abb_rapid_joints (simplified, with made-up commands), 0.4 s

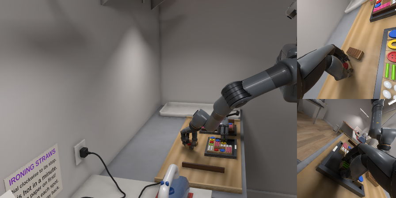R joints 14 52 -46 110 95 -49 -69, 395 -76 43, -1 29 -96, -6 95 29, 34, tips 16 21 123, 26 71 125, 6 73 125, -14 42 56. L joints 63 43 -102 90 25 -25 66, 572 41 35, 0 1 -100, -78 63 1, 27, tips 17 -25 124, 26 -69 125, 6 -69 124, -13 -41 57. Torso joints 780. Base. Camera 280 1515 709, 33 -91 -26, -94 -33 -3
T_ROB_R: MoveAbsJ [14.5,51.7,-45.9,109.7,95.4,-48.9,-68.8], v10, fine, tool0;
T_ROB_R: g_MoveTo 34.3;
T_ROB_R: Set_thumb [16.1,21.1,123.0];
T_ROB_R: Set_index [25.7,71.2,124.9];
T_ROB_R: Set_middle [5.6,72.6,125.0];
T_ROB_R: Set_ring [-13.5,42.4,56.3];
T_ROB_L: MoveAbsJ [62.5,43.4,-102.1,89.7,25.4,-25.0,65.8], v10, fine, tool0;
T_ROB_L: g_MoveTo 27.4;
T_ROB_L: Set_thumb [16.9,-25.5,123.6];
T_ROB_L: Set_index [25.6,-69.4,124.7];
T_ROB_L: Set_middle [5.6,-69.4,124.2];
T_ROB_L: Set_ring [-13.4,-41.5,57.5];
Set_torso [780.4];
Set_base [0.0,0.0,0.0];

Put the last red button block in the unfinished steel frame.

T_ROB_R: MoveAbsJ [10.5,48.7,-39.2,104.0,110.1,-53.2,-83.5], v80, fine, tool0;
T_ROB_R: g_MoveTo 35.6;
T_ROB_R: Set_thumb [16.0,20.6,123.0];
T_ROB_R: Set_index [25.7,73.2,124.9];
T_ROB_R: Set_middle [5.6,73.6,124.9];
T_ROB_R: Set_ring [-13.4,40.8,63.2];
T_ROB_L: MoveAbsJ [67.1,47.5,-102.4,96.3,29.8,-26.9,64.3], v150, fine, tool0;
T_ROB_L: g_MoveTo 12.4;
T_ROB_L: Set_thumb [17.8,-34.1,121.8];
T_ROB_L: Set_index [25.2,-64.9,123.9];
T_ROB_L: Set_middle [5.6,-65.2,123.0];
T_ROB_L: Set_ring [-13.3,-42.0,57.0];
